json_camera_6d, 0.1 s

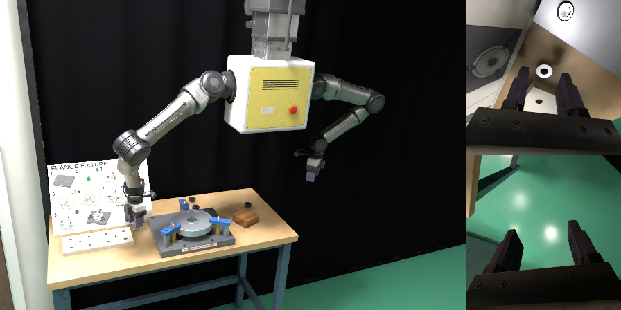R 397 106 1912, -7 93 36, 44 -30 85, 66. L -426 293 1684, -7 93 37, 68 31 -66, 40. Base. Camera 945, 7 -93 -37
{"right": {"position": [0.397, 0.106, 1.912], "rotation": [-0.894, -0.219, 0.391, 0.443, -0.297, 0.846], "gripper": 0.066}, "left": {"position": [-0.426, 0.293, 1.684], "rotation": [0.728, -0.205, 0.654, 0.682, 0.312, -0.661], "gripper": 0.040}, "base": [0.000, 0.000, 0.000]}

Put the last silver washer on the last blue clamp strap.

{"right": {"position": [0.397, 0.106, 1.912], "rotation": [-0.894, -0.219, 0.391, 0.443, -0.297, 0.846], "gripper": 0.066}, "left": {"position": [-0.426, 0.309, 1.688], "rotation": [0.722, -0.208, 0.660, 0.688, 0.310, -0.655], "gripper": 0.040}, "base": [0.000, 0.000, 0.000]}
